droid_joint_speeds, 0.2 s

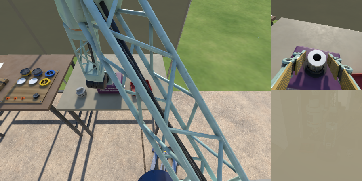R joints -58 50 119 -139 41 -10, 617 661 148, 70 30 -65, 40 -92 0, 72. Torso joints 230. Base. Camera 50 235 832, 57 20 -79, 34 -94 0

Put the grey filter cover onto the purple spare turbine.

[0.00, -0.05, 0.01, 0.03, -0.02, -0.03, 0.59, 0.000, 0.000, 0.000, 0.00]
